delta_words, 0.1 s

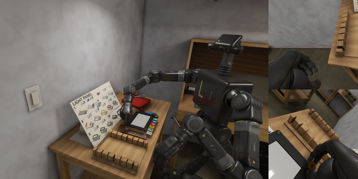R -9 594 870, -2 100 -2, -12 -2 -99, 17, tips 14 29 124, 24 61 125, 6 62 126, -10 43 56, -22 41 51. L 153 532 490, 0 100 0, 93 0 37, 18, tips 15 -30 125, 21 -63 125, 4 -64 126, -13 -64 121, -27 -65 109. Base. Camera 656, 2 37 93, 100 -6 0

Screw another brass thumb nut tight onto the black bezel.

R away 1 cw 7 close 14t502516495i499494499m499489496r500500500l501499501 L right 0 open 1t500500500m500501500l500500500 B500500500
